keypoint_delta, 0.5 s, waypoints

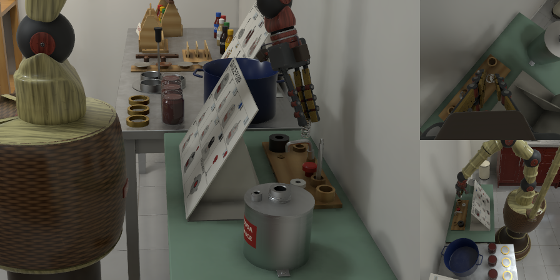R 232 514 1368, 29 92 -28, -69 0 -73, 20. Camera 1510, 0 39 92, 100 -1 0

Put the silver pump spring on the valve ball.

R446478314497499496503499504
